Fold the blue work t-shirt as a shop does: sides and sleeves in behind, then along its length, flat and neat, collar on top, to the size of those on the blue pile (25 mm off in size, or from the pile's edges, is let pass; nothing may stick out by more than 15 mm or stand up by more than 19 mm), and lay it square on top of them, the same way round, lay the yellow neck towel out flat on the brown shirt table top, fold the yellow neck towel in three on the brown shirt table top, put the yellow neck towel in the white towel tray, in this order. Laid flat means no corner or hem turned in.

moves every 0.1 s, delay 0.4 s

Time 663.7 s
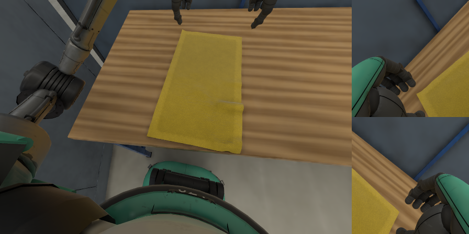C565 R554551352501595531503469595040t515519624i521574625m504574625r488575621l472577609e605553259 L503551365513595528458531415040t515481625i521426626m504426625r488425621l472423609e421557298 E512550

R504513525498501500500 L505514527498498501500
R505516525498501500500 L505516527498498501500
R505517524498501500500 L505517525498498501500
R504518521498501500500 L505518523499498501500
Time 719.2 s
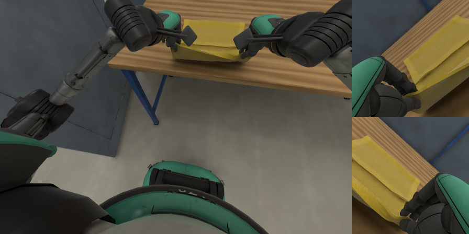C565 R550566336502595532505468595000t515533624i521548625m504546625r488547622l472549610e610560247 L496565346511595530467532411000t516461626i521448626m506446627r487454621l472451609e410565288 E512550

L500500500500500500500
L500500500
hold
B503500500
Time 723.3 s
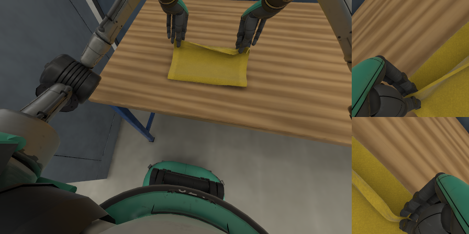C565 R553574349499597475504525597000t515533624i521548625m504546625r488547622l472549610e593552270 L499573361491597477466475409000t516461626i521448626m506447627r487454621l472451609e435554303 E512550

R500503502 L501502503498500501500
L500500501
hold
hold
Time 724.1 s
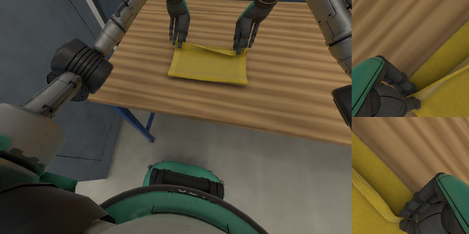C565 R553578352498592460504540591000t515533624i521548625m504545625r488547622l472549610e586549275 L500577365486592462468460414000t515461626i521448626m506447627r487454621l472451609e443550305 E512550

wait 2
L500499500
hold
Rt505536482i497481490m501493495r500502500l499502500 Lt505458477i498520490m499513493r500497501l500498500
Rt502519493i499499498m500507499r500508500l498510501 Lt502480491i499504497m498500497r500492500l498490501
Rt500496500i500518501m500522501r499519501l499521501 Lt500509499i500487500m499489498r499476502l499480501
Rt500487501i500523501m501525501r500524500l500523500 Lt500520499i500482500m500483499r499477500l500479500
Rt500482502i500523500m502517500r500517500l502515499 Lt500523499i500479499m500483499r501483500l501485499
Rt500488501i500513500m501511500r501510499l502507499 Lt500515499i500487499m500488500r501492499l501492499
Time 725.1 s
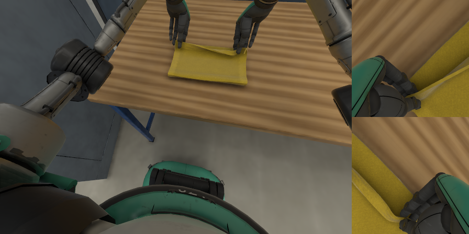C565 R553578352498592460504540591000t515533624i521548625m503546625r488548622l472550610e586549275 L500577365486592462468460414000t515461626i521448626m505447627r487452622l472450609e443550305 E512550

Rt500496500i500504500m500504500l501503499 Lt500504500i500495500r501497499l501495499
Rm500502500r500502500 Lm500498501l501497500
Ri500499500 Li500501501
Rt500501500
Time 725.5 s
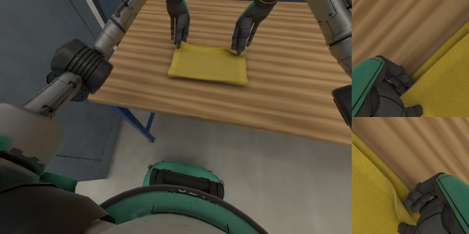C565 R553578352498592460504540591035t515521625i521572626m504570625r487571622l472573610e586549275 L500577365486592462468460414035t515479624i521428625m504430625r487428622l471428609e443550305 E512550

R500500500501500500500 L500500500501500500500
R500500501504500500500 L500500501504500499500
R500499501507500500500 L500499501507500497500
R500499501509500500500 L500499501508500496500
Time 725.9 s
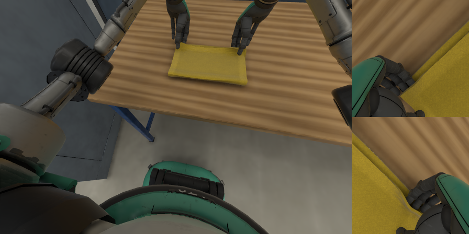C565 R553578352498592460504540591039t515520624i521574626m504573625r488574622l472576609e586549275 L500577365486592462468460414039t515480625i521426626m504426625r487426621l472424609e443550305 E512550

R500499501511500499500 L501499501509500496500
R501499501512500499500 L501499501510500496500
R501499502512500500500 L501499501511500496500
R500499502512500500500 L500499502512500496500
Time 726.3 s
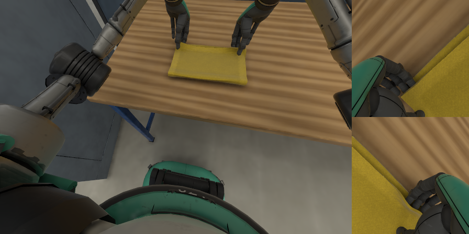C565 R553578353498595468504532595038t515521624i521573626m504573625r487574622l472576609e589551273 L500577366489595470467469411039t515480625i521426626m504426625r487426621l472424609e439553304 E512550

R500499502512500499500 L500499502512500495500
R500498502513500499500e513506487 L500498502513500495500
R501498502512500500500 L501498502511500496500e486506494
R500499502509500500500 L502499502507500497500
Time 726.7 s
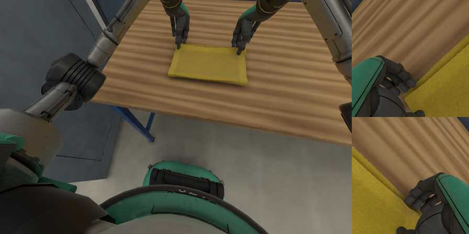C565 R553578354499599485504515599038t515521624i521573626m504573625r487574622l472576609e594555268 L501577367495599486466485407039t515480625i521426626m504426625r487426621l472424609e434557301 E512550

R500499502505500500500 L501499502504500498500
hold
hold
hold
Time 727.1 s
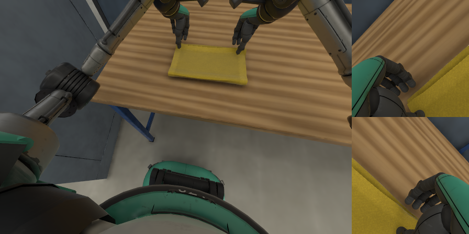C565 R553577356500600502504498600038t515521624i521573626m504573625r487574622l472576609e598557263 L501576369501600502465502406039t515480625i521426626m504426625r487426621l472424609e428560299 E512550

R501494500501500500500 L498494500501500500500
R503488499502500500500 L496488499502500500500
R505483496503500500500 L493483498503500499500
R508480492504500500500 L491480496504500498500
R513478487505500499500 L487479492505500498500
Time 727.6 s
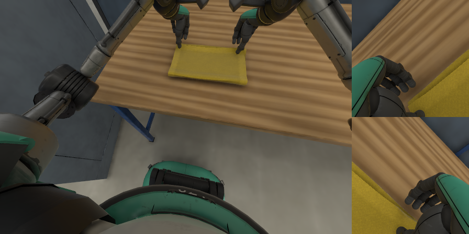C565 R554577356500600504504496600038t515521624i521573626m504573625r487574622l472576609e598557263 L501576369501600503465504406039t515480625i521426626m504426625r487426621l472424609e427560299 E512550

R518479483506500499500 L483479488506500498500
R520481478506500500500 L481481483506500498500
R519484474506500500500 L481483480506500498500
R514490472506500500500 L481490478505500498500
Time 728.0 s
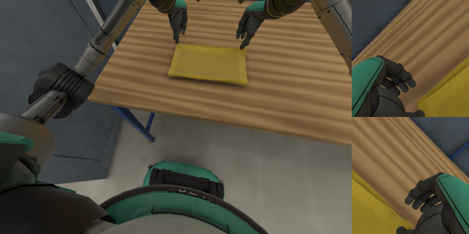C565 R556570354500600509504491599038t515521624i521573626m504573625r487574622l472576609e602556260 L498568368503600509465509407039t515480625i521426626m504426625r487426621l472424609e423559298 E512550

R509496472506500500500 L482495477505500498500
R506499471505500499500 L484498475505500498500
R505499470505500499500e518493467 L485500474504500498500
R505500471504500500500 L486500474504500498500e473497479
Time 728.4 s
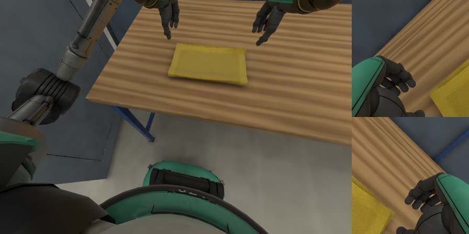C565 R564562345501598519504481598038t515521624i521573626m504573625r487574622l472576609e611555249 L490561361506598518466519408039t515480625i521426626m504426625r487426621l472424609e412560292 E512550

R504500473504500500500 L488500475504500499500
R503500479503500500500 L490500479503500499500
R502500485502500500500 L493501485
R501501492 L497500492
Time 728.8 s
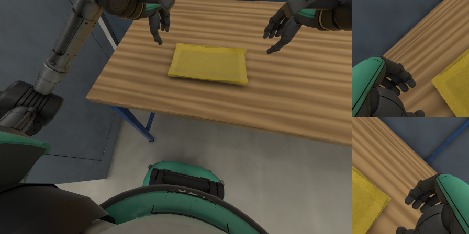C565 R567561333501596527504473596038t515521624i521573626m504573625r487574622l472576609e619553234 L484560351509596525466527410039t515480625i521426626m504426625r487426621l472424609e401560283 E512550

hold
L500500500500500500500
hold
hold
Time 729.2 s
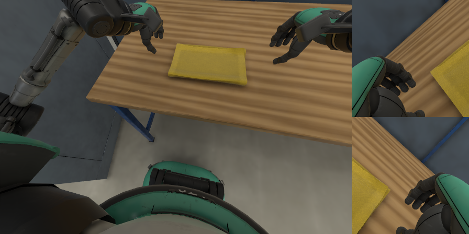C565 R568562325501595531504469595038t515521624i521573626m504573625r487574622l472576609e622550226 L480561343511595529467531411039t515480625i521426626m504426625r487426621l472424609e395559278 E512550

L500499500
hold
hold
hold
